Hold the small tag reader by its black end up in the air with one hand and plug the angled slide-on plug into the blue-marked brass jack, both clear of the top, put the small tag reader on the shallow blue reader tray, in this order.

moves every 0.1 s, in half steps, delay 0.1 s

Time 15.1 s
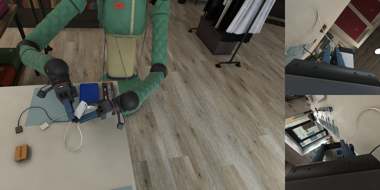C546 R453642349543542420492590543050e352660484 L455652356412513455508410457013e551685491

Le499488490
L502496502
hold
hold
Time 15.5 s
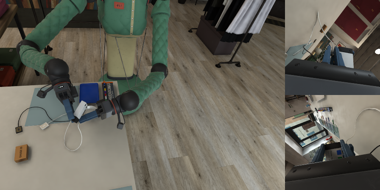C546 R453642349543542420492590543050e352660484 L455652356412514455508410457013e552684491

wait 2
L512494507
L525492514
L544490523
R502496504 L560488533
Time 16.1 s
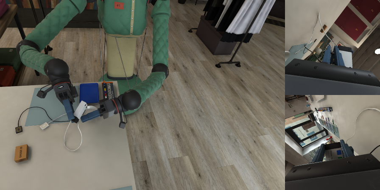C546 R453643349543542420492590543050e352660484 L458651357412514454508410457013e554685492

R497500516498496506500 L571488538
R492504527497492514500 L575492540
R483508543496486524500e469486516 L573502538
R480512553496482530500e460478519 L566508533
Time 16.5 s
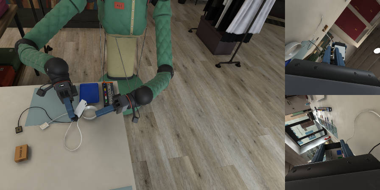C546 R451644352543543421485590541050e349659486 L472650365412514454508410457013e564690497

R477516560495480534500 L550512526
R477516562497480534500 L535506517
R475516562497480534500 L515502509
R475518560497480534500
